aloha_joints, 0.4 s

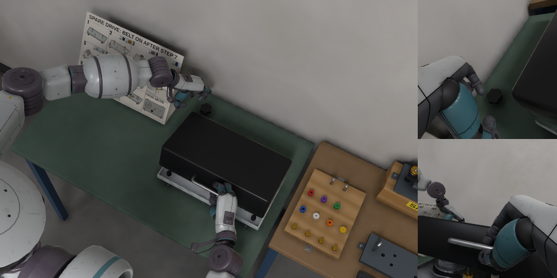R joints -11 31 3 118 89 -18 -34, 547 -241 966, 59 57 -58, 70 0 71, 2, tips 21 40 154, 24 73 155, 9 54 93. L joints 79 24 -90 65 73 -40 11, 850 19 899, -3 -2 -100, -82 57 1, 29, tips 24 -24 133, 24 -92 135, 9 -54 93. Torso joints 566. Base. Camera -101 -485 2537, 45 20 -87, 48 -88 5
[1.373, 0.414, -1.564, 1.132, 1.269, -0.697, 0.189, 0.24, 0.024, -0.024, 0.133, 0.024, -0.092, 0.135, 0.009, -0.054, 0.093, -0.196, 0.533, 0.052, 2.066, 1.551, -0.310, -0.601, 0.02, 0.021, 0.040, 0.154, 0.024, 0.073, 0.155, 0.009, 0.054, 0.093, 0.566, 0.000, 0.000, 0.000]

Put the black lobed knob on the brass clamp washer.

[1.368, 0.316, -1.573, 0.993, 1.187, -0.681, 0.282, 0.24, 0.024, -0.024, 0.133, 0.024, -0.092, 0.135, 0.009, -0.054, 0.093, -0.196, 0.534, 0.052, 2.068, 1.549, -0.310, -0.597, 0.00, 0.022, 0.046, 0.153, 0.024, 0.073, 0.155, 0.009, 0.054, 0.093, 0.566, 0.000, 0.000, 0.000]
